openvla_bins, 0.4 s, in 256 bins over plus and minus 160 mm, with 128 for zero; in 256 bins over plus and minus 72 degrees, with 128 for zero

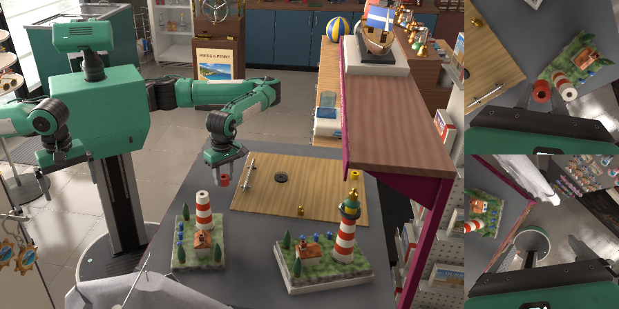R -426 86 1034, 3 85 53, -82 33 -48, 110. L -28 81 1287, 3 85 53, -81 33 -48, 38. Base. Camera 954, -2 -85 -53

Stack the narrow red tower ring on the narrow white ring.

128 128 128 128 128 128 255 78 132 108 128 128 128 67 128 128 128
